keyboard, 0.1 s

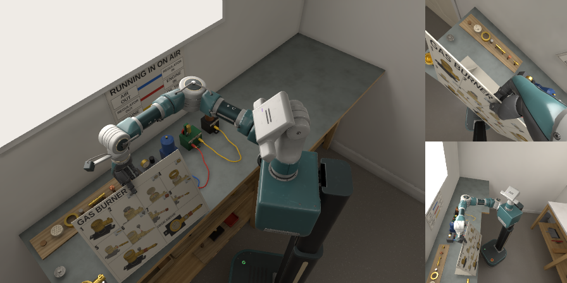R -299 937 573, 44 79 -43, -61 61 50, 0, tips 16 40 124, 21 53 126, 4 51 124, -13 48 121, -27 48 108. Base. Camera 1227, -2 77 64, 100 3 0

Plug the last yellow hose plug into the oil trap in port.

> a6 f1 w3 q1
